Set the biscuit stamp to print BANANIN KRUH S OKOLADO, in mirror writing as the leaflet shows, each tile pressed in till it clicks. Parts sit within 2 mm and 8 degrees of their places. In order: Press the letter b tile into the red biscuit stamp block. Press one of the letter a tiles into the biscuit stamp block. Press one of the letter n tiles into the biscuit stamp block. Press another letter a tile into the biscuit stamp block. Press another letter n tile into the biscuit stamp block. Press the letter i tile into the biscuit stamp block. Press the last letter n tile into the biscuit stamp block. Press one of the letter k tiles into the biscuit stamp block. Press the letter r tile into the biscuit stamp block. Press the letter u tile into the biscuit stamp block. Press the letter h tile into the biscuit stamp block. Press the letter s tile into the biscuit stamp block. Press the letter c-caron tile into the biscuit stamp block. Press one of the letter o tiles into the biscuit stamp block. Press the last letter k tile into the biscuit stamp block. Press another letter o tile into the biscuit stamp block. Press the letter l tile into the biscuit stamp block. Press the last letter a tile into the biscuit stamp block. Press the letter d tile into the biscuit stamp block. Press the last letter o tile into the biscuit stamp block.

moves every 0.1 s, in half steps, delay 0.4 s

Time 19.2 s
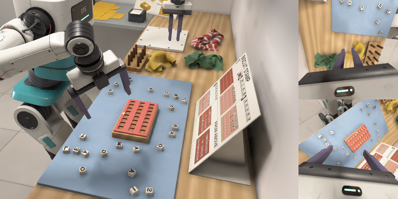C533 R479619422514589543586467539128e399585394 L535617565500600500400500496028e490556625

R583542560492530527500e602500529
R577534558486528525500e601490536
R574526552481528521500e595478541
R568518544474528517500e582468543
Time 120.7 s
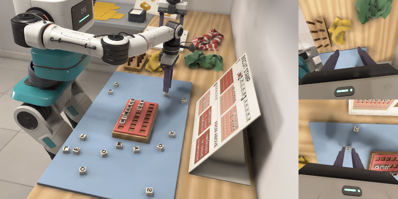C533 R527653508499600500468500405027e477585452 L530617566500600500598500479077e485547626

R500516500
R500510500
hold
R500502500
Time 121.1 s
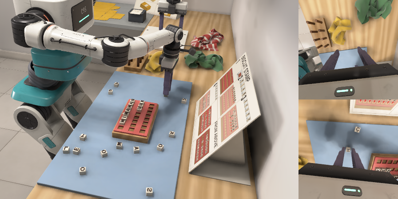C533 R527658508499600500470500404027e477588453 L530617566500600500598500479077e485547626

R500500500500500500473
hold
hold
hold
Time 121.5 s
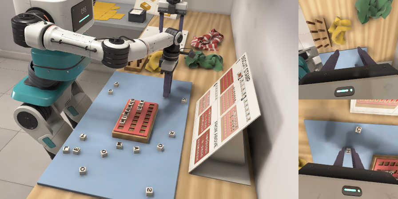C533 R527660508500600500470500404027e477588453 L530617566500600500598500479077e485547626

hold
hold
R500480500
R499460499
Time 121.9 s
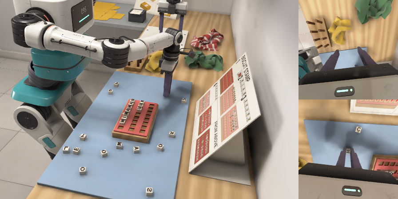C533 R527660508499600500470500404017e477588453 L530617566500600500598500479077e485547626

R495450490500506500500
R488448481500518500500
R475452462500534500500
R464462444500548500500
R453480429500564500500
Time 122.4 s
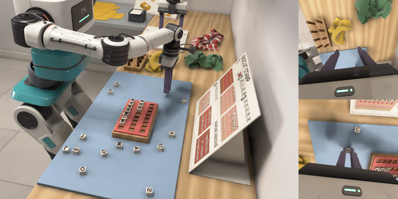C533 R527652507500600500469500405017e477585451 L530617566500600500598500479077e485547626

R444496418500574503500
R441502413500578503500
R441502413500580503500
R441502413500580503500
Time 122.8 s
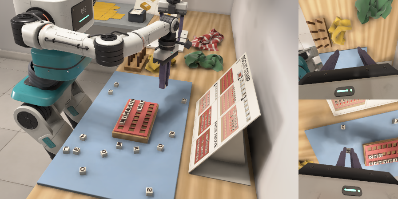C533 R519644496502600500437501423017e471581437 L530617566500600500598500479077e485547626

R442502414500578503500
R450502424500568503500
R459502437500556503500
R473502458500540503500
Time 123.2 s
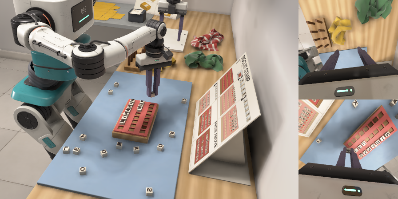C533 R506644476501600501404501473017e458582418 L530617566500600500598500479077e485547626

R484504475499524501500
R492512488499510501500
R497520497
R500518500
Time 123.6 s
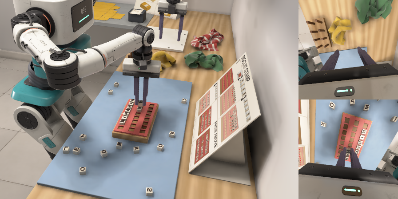C533 R498644463501600501401500516017e446583408 L530617566500600500598500479077e485547626

R500512500
R500506500
hold
hold
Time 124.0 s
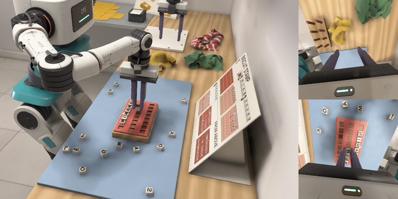C533 R497648461500600500402500521017e445584407 L530617566500600500598500479077e485547626

R500510497
R500518497
R500516497
R500512500
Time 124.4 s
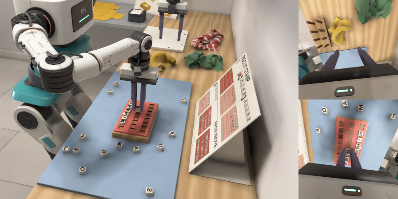C533 R497648461500600500402500520017e445584407 L530617566500600500598500479077e485547626

R500510500
R500508500
hold
hold
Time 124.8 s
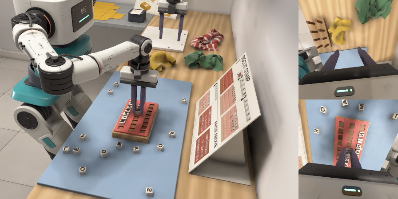C533 R496652461500600500402500520017e444586407 L530617566500600500598500479077e485547626

hold
R500510500
R500518500
R500524500
R500528500
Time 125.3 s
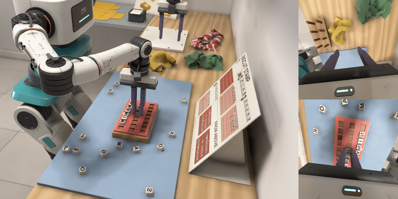C533 R496653461500600500402500520017e444586407 L530617566500600500598500479077e485547626

R500528500
R500526500
R500516500
R500504500499502501510
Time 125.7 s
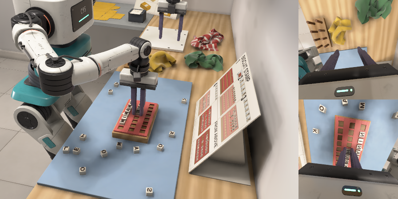C533 R496653461501600500402500520017e444587407 L530616566500600500598500479077e485547626

R500502500
hold
hold
hold
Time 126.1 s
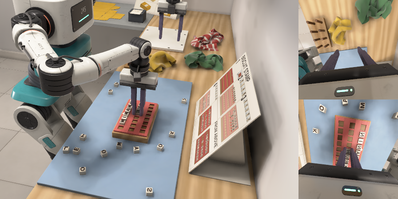C533 R496653461500600500402500520017e444587407 L530617566500600500598500479077e485547626

hold
hold
hold
hold
R500480500
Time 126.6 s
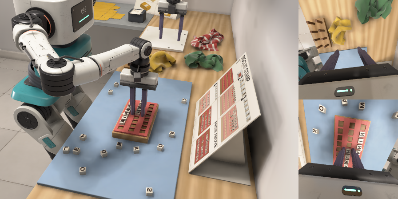C533 R496654461500600500402500521027e444587407 L530617566500600500598500479077e485547626

R500462497
R501468490
R503480479500498500500
R505492459500496500500
R508498440500494500500e471488482
R511500421500494500500
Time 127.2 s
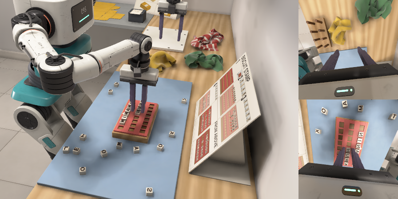C533 R497648460500600500402500521027e444584406 L530617566500600500598500479077e485547626

R512500409500492500500
R513502404500492500500
R513500404500492500500
R513500404500492500500
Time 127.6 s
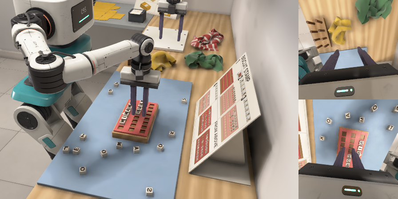C533 R498647447500600500401500517027e438583403 L530617566500600500598500479077e485547626

R511500403499492499500
R511500403499492499500
R513500404499492499500
R513500404499492499500
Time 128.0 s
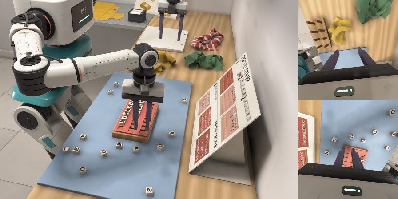C533 R501647425500600501401500511027e431583400 L530617566500600500598500479077e485547626

R513500404499492499500
R513500404497492500500
R513500407497492500500
R514500418499492499500
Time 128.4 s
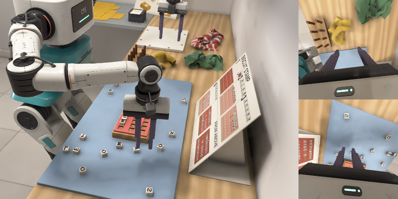C533 R504647404500600501400500504027e429583399 L530617566500600500598500479077e485547626

R510502431499494499500
R507512453
R507524474497498500500
R503528487
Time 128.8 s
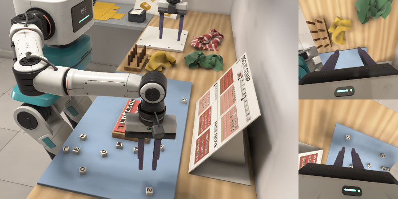C533 R506647383500600501400500498027e434583401 L530617566500600500598500479077e485547626

R503524497
R500514500
hold
hold
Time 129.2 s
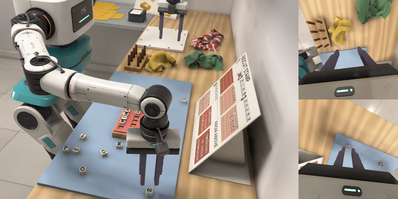C533 R508651376500600500400500496027e438584403 L530617566500600500598500479077e485547626

R500500500
R500502500
R501514501
R502524504
R500526503501502499500
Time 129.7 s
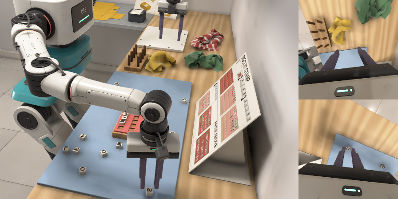C533 R508653376500600500400500496027e437585403 L530617566500600500598500479077e485547626

R500524500
R500516500500500500500
R501510501
hold
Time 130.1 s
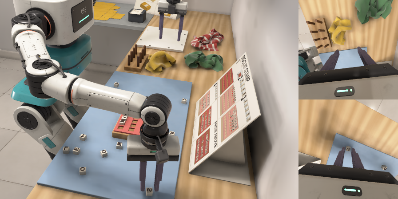C533 R508657377500600500400500497027e437586403 L530617566500600500598500479077e485547626

hold
R500500500500500500473
hold
hold
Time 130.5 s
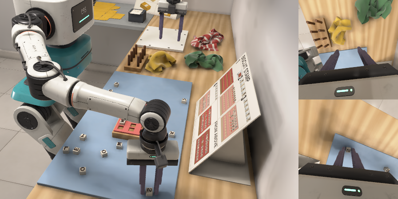C533 R508660377500600500400500497027e438587403 L530617566500600500598500479077e485547626

hold
hold
hold
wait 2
R500480500
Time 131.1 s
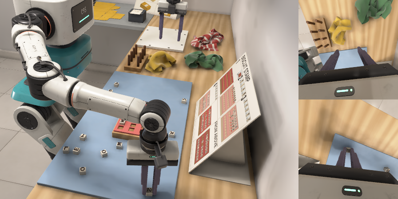C533 R508660377500600500400500497017e438587403 L530617566500600500598500479077e485547626

R499460501
R498450509
R497446521500502500500e488476492
R494452540500504500500e478476489
R488464559501506501500
R485480577501508501500
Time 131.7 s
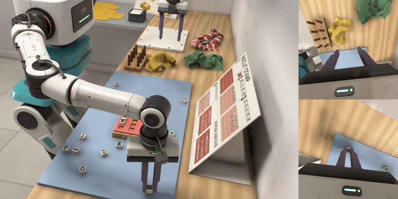C533 R508654377500600500400500497017e436585402 L530617566500600500598500479077e485547626

R484494590501508501500
R480500595501508501500
R482500596501510501500
R482500596501510501500
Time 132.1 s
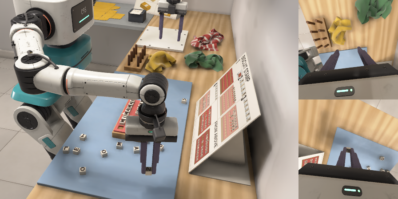C533 R506645387501600500400501501017e431581399 L530617566500600500598500479077e485547626

R483502597503508500500
R483502597503508500500
R482500596501508501500
R482500596501508501500e520498507
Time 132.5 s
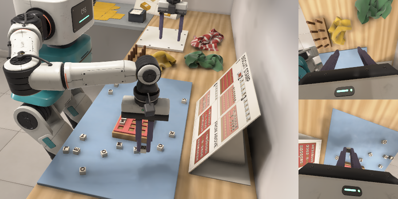C533 R502644409500600499400500508017e427582398 L530617566500600500598500479077e485547626

R484500593501510501500e526496510
R486500582501508501500e528498511
R488500567501506501500
R493500547503504500500
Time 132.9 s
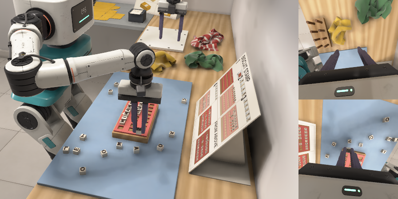C533 R497644430501600499401501514017e430582399 L530617566500600500598500479077e485547626

R495504527
R497512513
R499520504500502500500
R500518500
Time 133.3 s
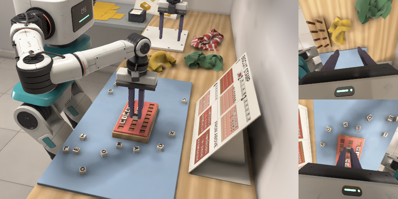C533 R494644447500600499402500520017e435582402 L530617566500600500598500479077e485547626

R501512499500500500500
R501506499
hold
hold
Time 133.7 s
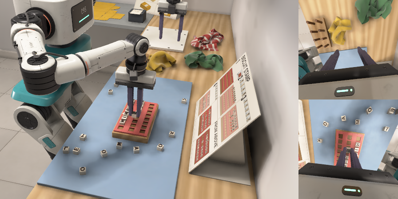C533 R494647450500600500402500521017e436583402 L530617566500600500598500479077e485547626

R501508501
R501516501
R500516500
R500512500
